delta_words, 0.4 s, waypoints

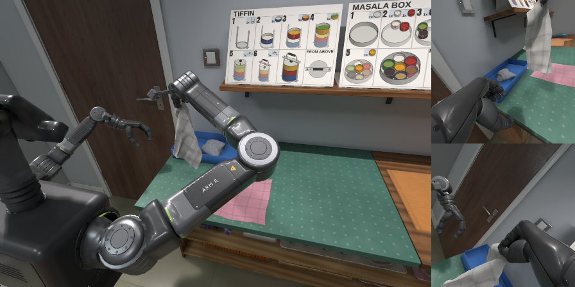R -175 352 814, -15 90 41, -31 -43 85, 0, tips 11 46 123, 18 51 126, 3 54 129, -12 47 122, -27 49 109. L -378 559 897, 40 86 -30, -80 17 -57, 49, tips 15 -15 125, 21 -79 126, 4 -79 125, -12 -80 121, -28 -82 110. Base. Camera 1509, -4 55 83, 100 7 0

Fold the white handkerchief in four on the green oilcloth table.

R left 2 up 1 near 5 ccw 18t506520491i502485494m502486493r500500500l500500500 L right 34 down 3 away 19 tipnear 1 cw 5 tipleft 1 open 1t500500500i500500500m500500500r500500500l500500500 B500500500
